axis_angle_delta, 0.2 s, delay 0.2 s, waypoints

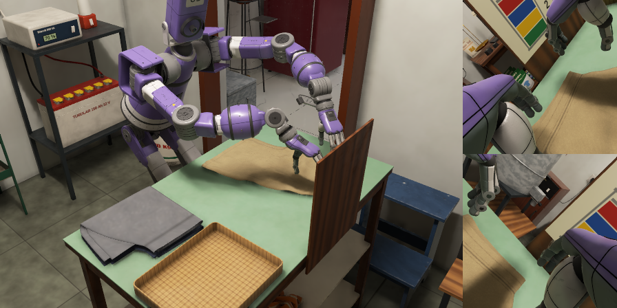R 740 -57 898, 16 -5 -99, 95 27 14, 70, tips 15 5 124, 21 89 125, 4 89 125, -13 90 122. L 710 114 899, 3 0 -100, -87 49 -2, 70, tips 15 -4 124, 21 -89 125, 4 -89 125, -13 -89 121. Base. Camera 1353 -1155 1766, -55 63 -54, 76 65 -2

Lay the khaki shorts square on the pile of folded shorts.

right position: -5.2 -4.1 3.0; rotation: 0.37 0.63 -0.68 6.7; thumb: 0.0 0.0 0.0; index: 0.0 0.0 0.0; middle: 0.0 0.0 0.0; ring: 0.0 0.0 0.0
left position: -3.5 1.1 3.2; rotation: -0.05 -0.05 1.00 12.5; thumb: 0.0 0.0 0.0; index: 0.0 0.0 0.0; middle: 0.0 0.0 0.0; ring: 0.0 0.0 0.0
base: 0.0 0.0 0.0
